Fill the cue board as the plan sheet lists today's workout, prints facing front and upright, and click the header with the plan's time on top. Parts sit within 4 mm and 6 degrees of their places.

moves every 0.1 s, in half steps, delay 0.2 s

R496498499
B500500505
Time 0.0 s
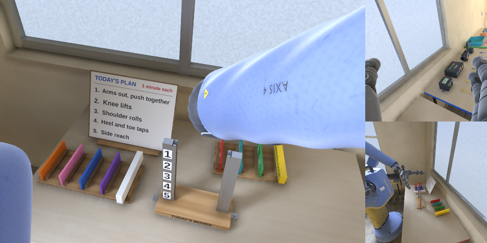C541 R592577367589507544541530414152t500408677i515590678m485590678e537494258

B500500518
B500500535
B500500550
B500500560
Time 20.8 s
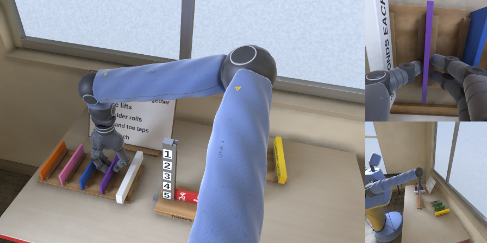C541 R441710431500600500403500523012t500482676i515517677m485517678e535585391

Rt500504500i500495500m500495500
Rt500504500i500496500m500495500
Rt500499500i500496500m500495500
Rt500501500i500499500m500499500
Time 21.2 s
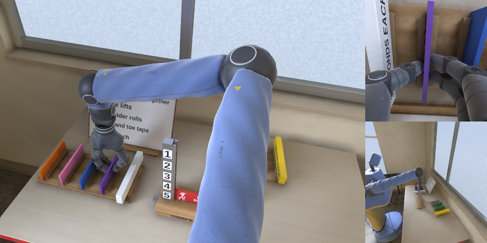C541 R441710431500600500403500523007t500485676i515514678m485514678e535585391

Rt500508497i500495498m500495498
Rt500516493i500491496m500491495
Rt500520490i500486493m500486493
Rt500518491i500486494
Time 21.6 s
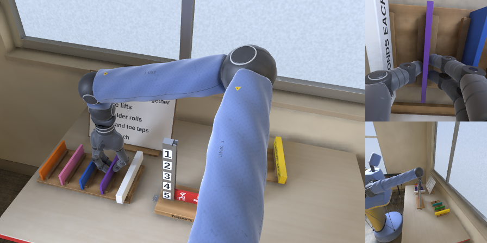C541 R441710431500600500403500523005t500485677i515512678m485512678e535585391

Rt500518492m500485494
hold
hold
R498480499
R498458499
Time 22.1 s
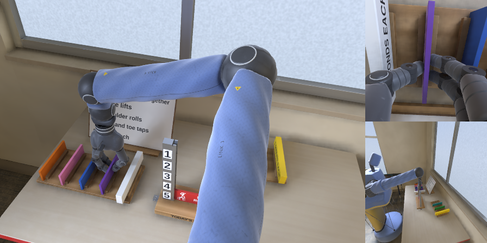C541 R441710431500600500403500523002t500487676i515512678m485512678e535585391

R502432497500494500500e507458483
R507416493500488500500e509444475
R514400493500480500500
R518398490500472500500
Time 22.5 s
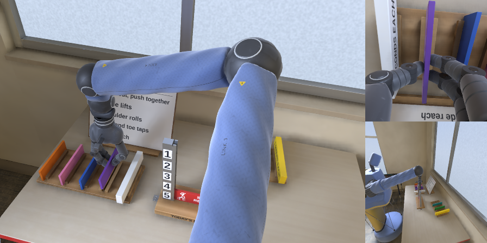C541 R442700431500600500402500520002t500487676i515512678m485512678e536580389

R521398490498466499500
R524402489498464499500e515432459
R522402488498464499500e512432456
R523400487498464499500e514436454
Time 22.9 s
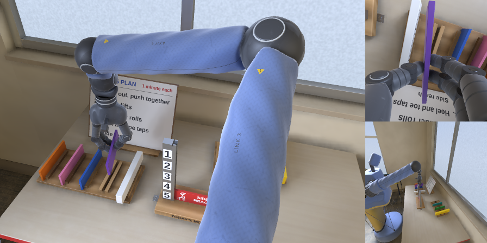C541 R447676428500600500400500495002t500487676i515512678m485512678e541561379

R523402487498466499500e514440454
R525406488500466500500
R528412487500464500500
R534418484498464499500e516448451
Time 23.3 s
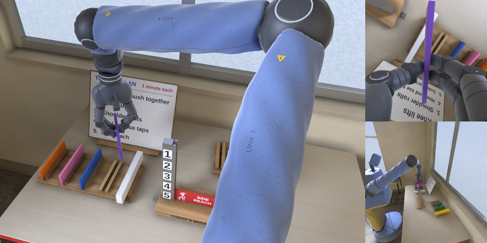C541 R452657426500600500404500472002t500487676i515512678m485512678e544550371

R540432479498466499500e508432436
R547440476499466497500e515434431
R554452473501464498500e530456440
R562464471498464499500e544474448
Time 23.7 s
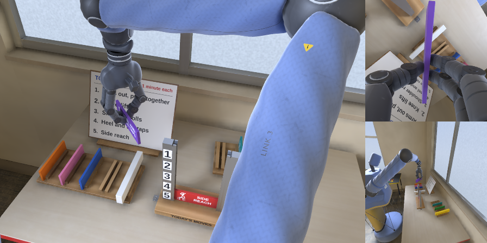C541 R462639422500600500417500444002t500487676i515512678m485512678e549534354

R570476470498464499500e552484450
R574488465498466499500e557492449
R579494461500466500500e564496446
R585502458498464499500e568500447
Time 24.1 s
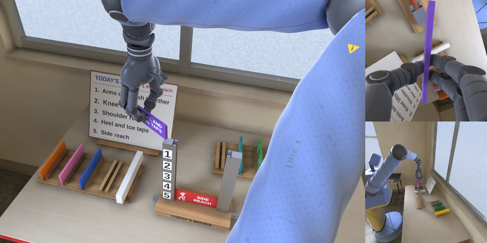C541 R475634416500600500433500426002t500487676i515512678m485512678e557530345

R587504459498464499500e567504446
R587508459498466499500e565508445
R584506460498466499500e563510444
R576506464501468498500e556510448
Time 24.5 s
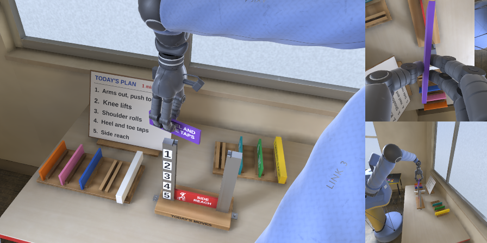C541 R497636406499600500458500409002t500487676i515512678m485512678e576530329

R559504472501476498500e541508460
R536500481498484499500
R515500491
hold
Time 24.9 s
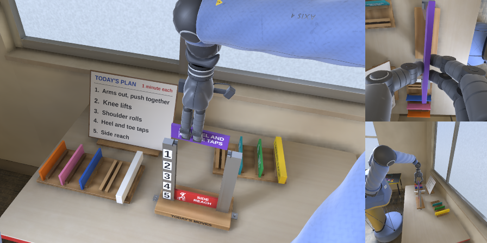C541 R511637400499600500476500403002t500487676i515512678m485512678e586532320

R497496498
R497496498501500498500
hold
hold
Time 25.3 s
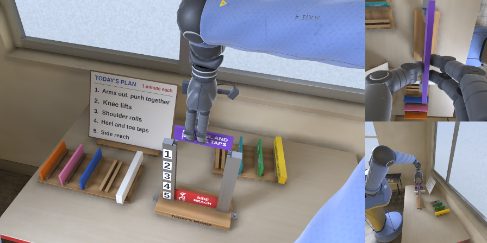C541 R512637400500600500477500403002t500487676i515512678m485512678e586532319

R497498498497500493500
R496502499496500488500
R493510500497500486500
R493516500498500489500
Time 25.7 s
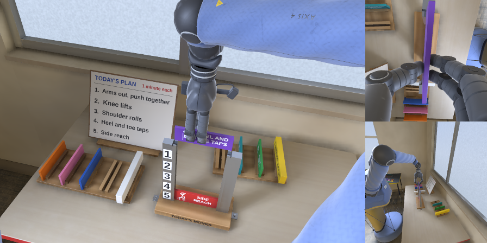C541 R512638400504600499477500403002t500487676i515512678m485512678e582530321

R497518498500500493500
R499518497
R497512498500500500500
R493506500
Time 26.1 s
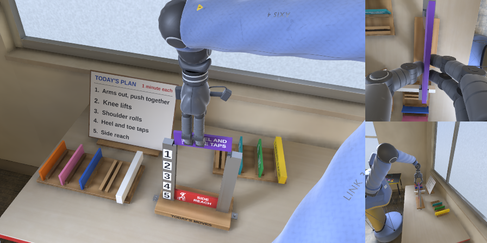C541 R512642400510600498477500403002t500487676i515512678m485512678e579529325

R493506500501500503500
R497508498501500506500
R499510497503500507500
R501514498503500507500e526518493
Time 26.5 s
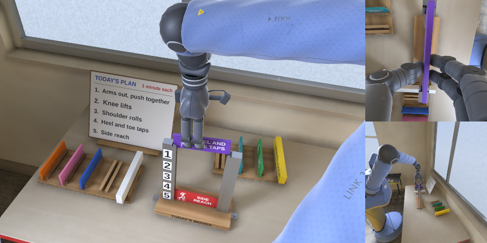C541 R511644401508600498477500403002t500487676i515512678m485512678e579530326

R501518498502500508500e528522494
R501526498502500508500
R501540498
R499554497501500503500
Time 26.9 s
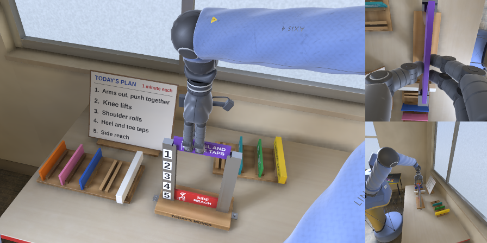C541 R512648400502600499477500403002t500487676i515512678m485512678e584534325

R498572499e521540526
R498586499502500501500e519542534
R497590498e515546539
R498590499e514548540
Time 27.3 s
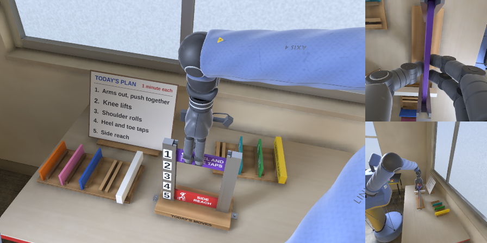C541 R512662401500600499477499403002t500487676i515512678m485512678e589541329

R498592499e511552541
R499586497e511550538
R498572496
R498556496e517554528
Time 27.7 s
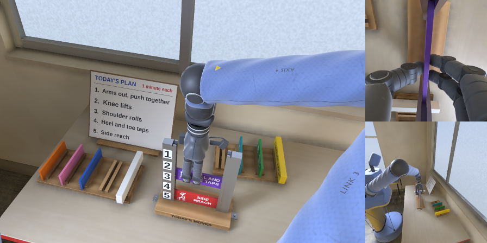C541 R512683401500600499477500403002t500487676i515512678m485512678e591551338

R497538498e522554522
R498522499e520544513
R498508499
hold
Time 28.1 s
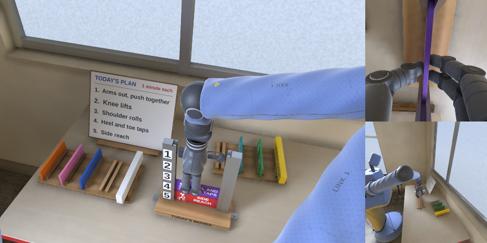C541 R512695401500600500477500403002t500487676i515512678m485512678e593561345

hold
hold
R498500499t500513494i500489495m500489495
R498494499t500504499i500496499m500496499
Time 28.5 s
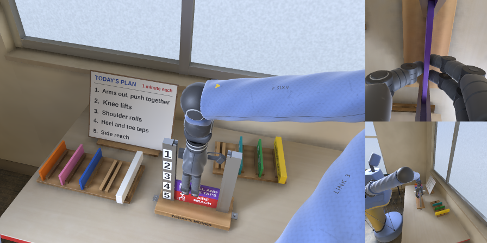C541 R512695401500600500477500403002t500487676i515512678m485512678e594563345

R498480499t500499500i500501500m500501500
R498464499t500498500i500502500m500502500
R501450510t500497500i500503500m500503500
R504446527t500496500i500504500m500504500
R511460560t500488500i500512499m500513499e485486505
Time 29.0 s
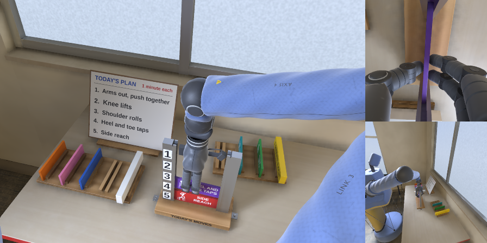C541 R512689401500600500477500403008t500484676i515515678m485515679e594561343

R517478590t500487500i500512498m500512498e475494524
R513494604498504499500i500510499m500510499e466504540
R501500601500508500500i500505500m500504500e460512550
R469502580501516498500t500498500
